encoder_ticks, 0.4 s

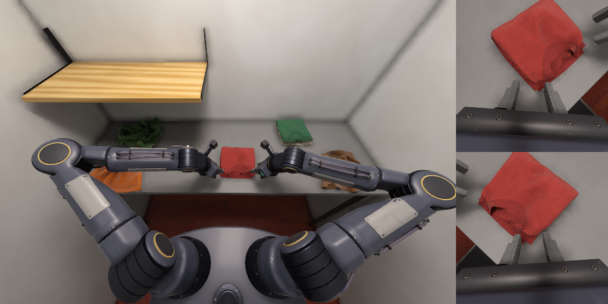R joints 60 58 83 130 -92 54 27, 420 -133 869, 40 35 -85, 70 -72 3, 37. L joints 38 55 71 128 -98 50 44, 420 46 870, 39 -38 -84, -72 -69 -2, 42. Torso joints 461. Base. Head 0 52. Camera 48 0 1468, 61 0 -79, 0 -100 0
2727,2705,2992,3531,996,2666,2357,37,2482,2673,2860,3507,935,2619,2553,42,461,0,0,2048,2048,2640

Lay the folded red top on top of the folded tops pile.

2684,2706,2979,3481,1056,2715,2495,45,2444,2682,2851,3451,1017,2661,2671,42,462,0,0,2048,2049,2639
